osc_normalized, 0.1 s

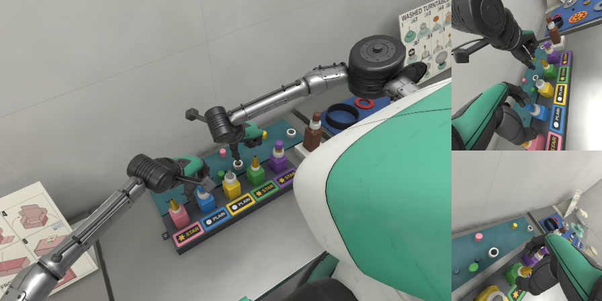R 504 -68 180, 0 0 -100, 43 -90 0, 45, tips 14 17 124, 24 77 126, 6 77 126, -10 40 63, -21 39 57. L 438 108 206, -1 0 -100, -67 74 1, 46, tips 15 -16 124, 24 -77 125, 6 -78 125, -10 -40 66, -21 -39 60. Base. Camera 45 194 776, 61 -27 -74, -50 -86 -10

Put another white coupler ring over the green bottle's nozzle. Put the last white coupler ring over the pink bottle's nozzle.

[0.052, -0.163, -0.043, 0.001, 0.007, -0.026, 0.05, 0.000, 0.000, 0.000, 0.000, 0.000, 0.000, 0.000, 0.000, 0.000, 0.000, 0.000, 0.000, 0.000, 0.000, 0.000, 0.095, -0.131, -0.039, 0.003, 0.000, -0.023, 0.04, 0.000, 0.000, 0.000, 0.000, 0.000, 0.000, 0.000, 0.000, 0.000, 0.000, 0.000, 0.000, 0.000, 0.000, 0.000, 0.000, 0.000, 0.000]
